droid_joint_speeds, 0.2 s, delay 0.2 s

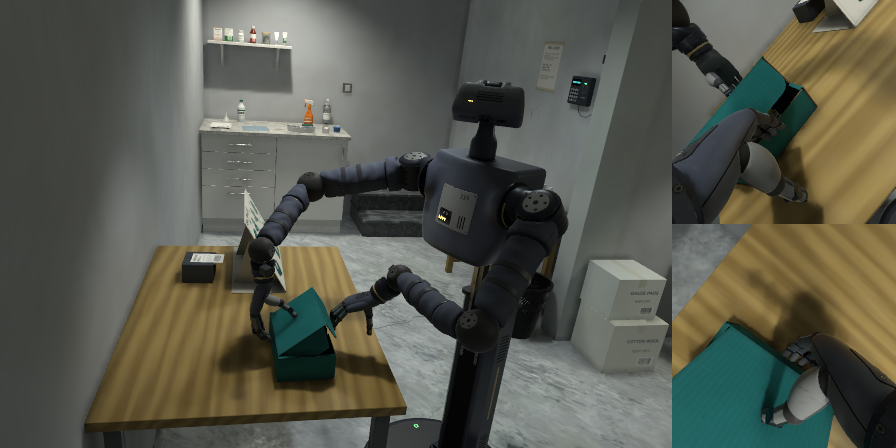R joints 73 39 -98 73 94 -62 53, 542 -194 97, -57 39 -73, 74 -16 -66, 82, tips 16 -3 124, 21 94 125, 4 95 126, -13 95 121, -28 96 107. L joints 48 14 -97 111 9 -68 64, 345 -119 81, 6 -6 -100, -72 69 -8, 90, tips 15 6 125, 21 -99 125, 4 -98 126, -12 -97 122, -28 -99 105. Torso joints 781. Base. Camera 1156 902 861, -55 -77 -34, -83 55 8

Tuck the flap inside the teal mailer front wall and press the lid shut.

[0.00, 0.00, 0.00, 0.00, 0.00, 0.00, 0.00, 0.31, -0.004, 0.005, 0.000, 0.000, 0.000, 0.000, 0.000, 0.000, 0.000, 0.000, 0.000, 0.000, 0.000, 0.000, 0.000, 0.05, -0.05, 0.06, -0.16, 0.11, 0.10, -0.08, 0.06, 0.000, 0.000, 0.000, 0.000, 0.000, 0.000, 0.000, 0.000, 0.000, -0.001, -0.003, -0.005, 0.000, 0.000, 0.000, 0.000, 0.000, 0.000, 0.00]
